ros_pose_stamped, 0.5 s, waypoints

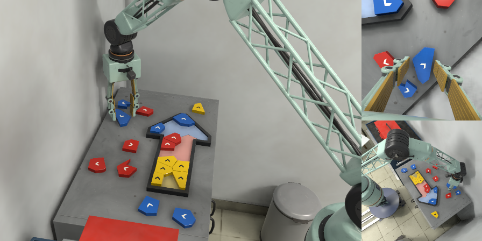R 789 -501 38, 0 0 -100, 83 56 0, 67. Base. Camera 469 628 886, 6 -80 -60, -99 -14 8
pose: {position: {x: 0.7891, y: -0.5014, z: 0.0375}, orientation: {x: -0.468, y: -0.884, z: 0.000, w: 0.002}}
gripper: {position: 0.0670}
base: {forward: 0.0000, left: 0.0000, turn_left: 0.000}

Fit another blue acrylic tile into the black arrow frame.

pose: {position: {x: 0.7890, y: -0.5014, z: 0.0327}, orientation: {x: -0.469, y: -0.883, z: 0.000, w: 0.001}}
gripper: {position: 0.0460}
base: {forward: 0.0001, left: 0.0000, turn_left: 0.000}
